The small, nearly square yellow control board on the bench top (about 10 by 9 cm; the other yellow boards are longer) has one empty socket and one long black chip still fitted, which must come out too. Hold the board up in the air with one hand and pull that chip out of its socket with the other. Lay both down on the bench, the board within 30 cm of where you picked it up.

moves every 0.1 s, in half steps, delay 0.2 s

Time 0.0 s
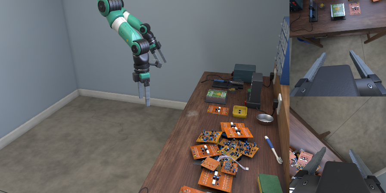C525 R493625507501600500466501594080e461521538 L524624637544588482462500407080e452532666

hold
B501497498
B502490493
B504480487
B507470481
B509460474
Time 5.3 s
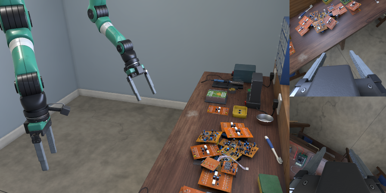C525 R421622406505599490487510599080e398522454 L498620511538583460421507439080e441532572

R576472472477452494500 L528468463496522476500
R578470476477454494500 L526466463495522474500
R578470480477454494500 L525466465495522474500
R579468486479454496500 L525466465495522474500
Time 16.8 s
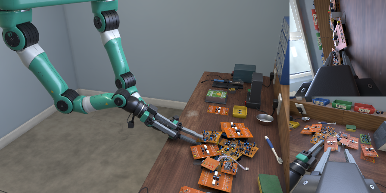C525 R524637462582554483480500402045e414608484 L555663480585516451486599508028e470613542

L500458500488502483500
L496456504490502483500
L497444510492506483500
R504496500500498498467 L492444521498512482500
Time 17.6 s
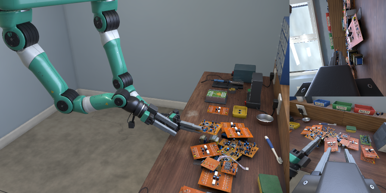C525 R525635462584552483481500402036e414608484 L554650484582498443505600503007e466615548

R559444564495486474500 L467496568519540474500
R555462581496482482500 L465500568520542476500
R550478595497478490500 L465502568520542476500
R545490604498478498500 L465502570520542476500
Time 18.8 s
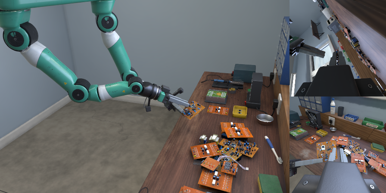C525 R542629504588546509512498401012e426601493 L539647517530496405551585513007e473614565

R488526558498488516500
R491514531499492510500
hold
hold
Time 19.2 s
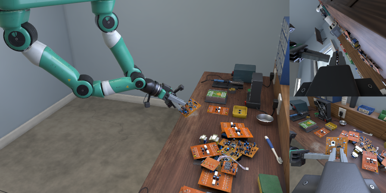C525 R540634516581557516521498402012e429598498 L537646521522498402556582511007e478612568

hold
hold
R508512501500498502500
R516524502498498504500
R520532502498496504500
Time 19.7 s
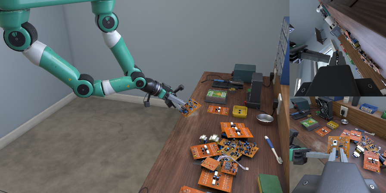C525 R539635517580558517522498403012e430597498 L537646521522498402556582511007e478612568

R518530502498498504500
R514526503
R510520503
hold
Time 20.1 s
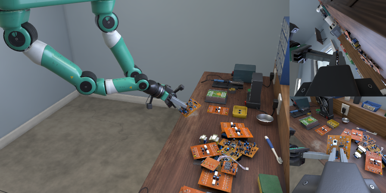C525 R542639518578560518524498403012e433594498 L537646521522498402556582511007e478612568

hold
hold
hold
hold
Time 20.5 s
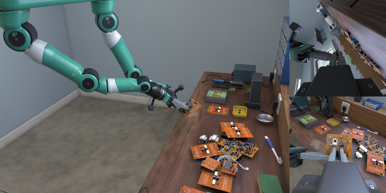C525 R543641518578560518524498403012e436592499 L537646521522498402556582511007e478612568

R500500500500500500488
hold
hold
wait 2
R498498500
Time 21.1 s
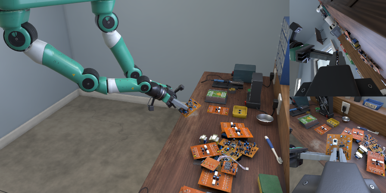C525 R543641518578560518524498403007e436592499 L537646521522498402556582511007e478612568

R496494500498500498500
R496492500498502496500
R494490501498502496500
R494488501497502494500
R494486501497502494500
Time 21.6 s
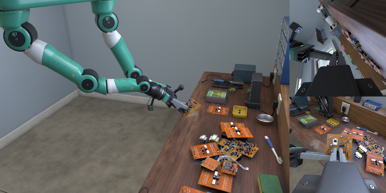C525 R543641518579559517523497403007e435592499 L537646521521498402556582510007e478612568

R494486501497502494500
R492484501499502494500
R492482501499502492500
R492488499497502492500
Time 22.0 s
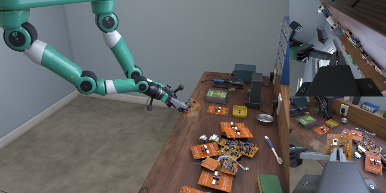C525 R542639518581557515522495403007e433594499 L537646521521497402556582510007e478611569

R494490499497502492500
R496490498497502492500
R494490499499502490500
R494488499499502492500
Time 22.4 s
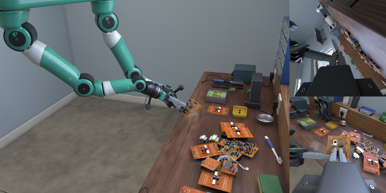C525 R541637518583554514521493402007e430597499 L537646521522498402556582511007e478612568

R490486499
R488482497
R486476497
R488478497
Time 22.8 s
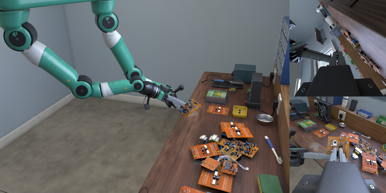C525 R539635518585551513520492402007e427600499 L537646521522498402556582511007e478612568

hold
R496492498
hold
hold
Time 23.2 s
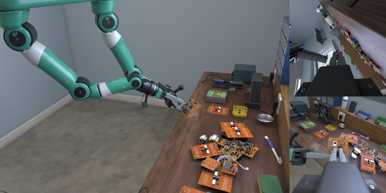C525 R538632517585551513520492402007e425601499 L537646521522498402556582511007e478612568

R500500500
hold
hold
hold
R500500502
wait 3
R494514477500506504500 L502504498505498508500
R487530449503510508500 L506510495512494517500
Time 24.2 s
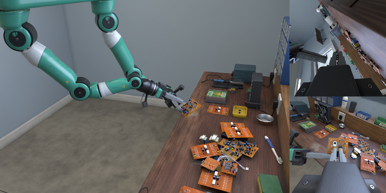C525 R538632518585551513520492402007e425601499 L537646521522498402556582511007e478612568

R480548420503516512500 L507516491519492528500
R474560402505520514500 L509518489522488536500
R471566392506524516500 L509520489524488540500
R470568388506524516500 L509520489524488542500
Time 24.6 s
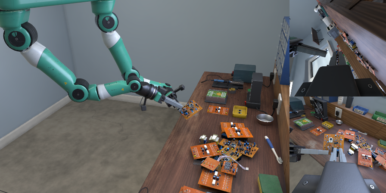C525 R536637510584554509515493401007e424602497 L538648520524507403547586518007e475613567

R468570387504524518500 L509522489526488541500
R470568386504524518500 L509522489526488541500
R468570387504524518500 L507520489526488541500
R468568389506524517500 L507520489526486541500
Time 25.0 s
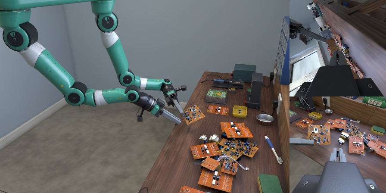C525 R531647492579561500502497400007e422604492 L539651518526526407525591532007e469615564

R469566397506522516500 L505520491524486542500
R472562408505520514500 L505522491524488540500
R481556434503514510500 L505526493520490534500
R488550459 L504530496517494524500
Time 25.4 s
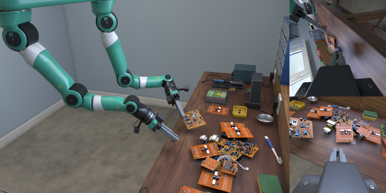C525 R527658475573568493490500400007e422603487 L540655517524544414501589546007e467615562

R494542481500504504500 L502534498510496515500
R495534492 L500532500
R498522498 L500524500
hold
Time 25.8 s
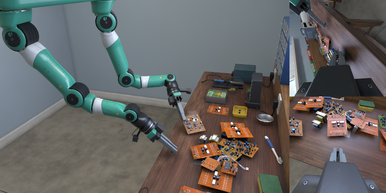C525 R525666468570571490485500401007e425601484 L541659516521554418488584552007e469615562

hold
hold
hold
R500500500500500500511 L500500500500500500515
hold
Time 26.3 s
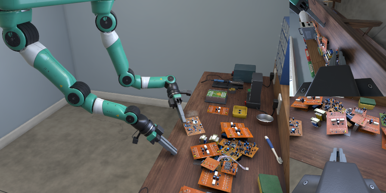C525 R525668468570571490485500401007e426600483 L541662516521554419487584553007e470615562

hold
hold
L498500500
R498490500 L498508504
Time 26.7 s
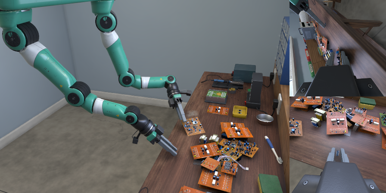C525 R525668468570571490485500401018e426600483 L541662516521554419487584553022e470615562

R494478501500500498507 L497518510
R486458503500500496500 L496526517
R478440504497500490512 L494528523
R470424505496500484500 L493522531
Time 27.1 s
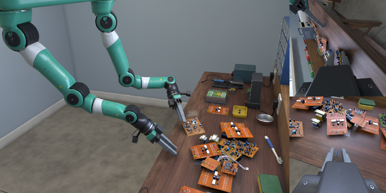C525 R524666468570571490485500401025e425601484 L540663517521554419487584553022e470615562

R464414506496500480508 L492514539500500500503
R462416506496500478500 L491498545
R466424505498500480500 L489482549502500500511
R476448504499500486500 L487450552
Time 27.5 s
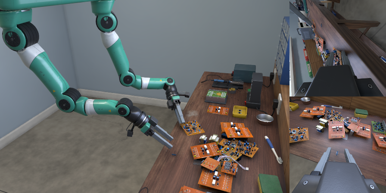C525 R520654469575565489485500401045e415608485 L539666522520554418487584553025e470614563

L487422552500500500510
L487406550
L489406545
R500498500 L491432533
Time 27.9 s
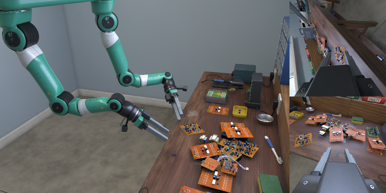C525 R516647469580559488485500401045e407611487 L537658530521554419487584553046e468615564

hold
hold
L500494500
hold
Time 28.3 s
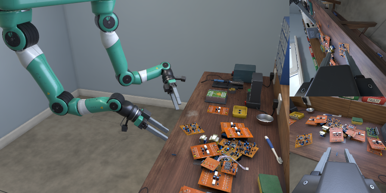C525 R516646469580559488485500401045e407612487 L536648535521554419487584553046e467615566

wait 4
L500498500
hold
hold
hold
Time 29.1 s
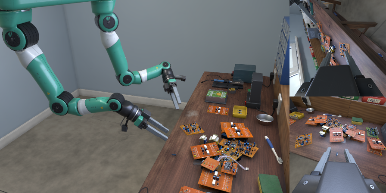C525 R516646469580559488485500401045e407612487 L536648535521554419487584553046e467615566

hold
hold
hold
hold
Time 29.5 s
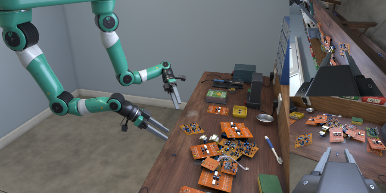C525 R516646469580559488485500401045e407612487 L536648535521554419487584553046e467615566

hold
hold
hold
hold
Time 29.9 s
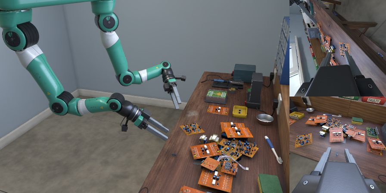C525 R516646469580559488485500401045e407612487 L536648535521554419487584553046e467615566

done
